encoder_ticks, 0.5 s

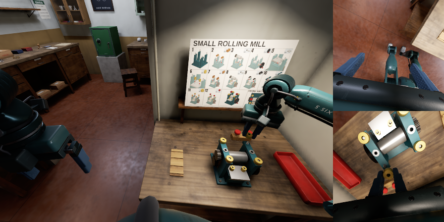R joints 63 74 -59 109 -96 97 -116, 407 -378 182, 1 0 -100, 51 86 0, 22. L joints 141 61 -125 138 -65 81 -112, 289 221 270, -1 0 -100, 0 -100 0, 110. Torso joints 438. Base. Camera 115 -11 559, 78 -9 -61, -12 -99 0
2762,2891,1378,3291,961,3148,725,22,3655,2738,626,3619,1303,2972,774,110,438,0,0,2048

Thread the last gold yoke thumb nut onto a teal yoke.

2736,2915,1370,3307,959,3118,676,1,3656,2738,626,3619,1302,2972,774,110,438,0,0,2048
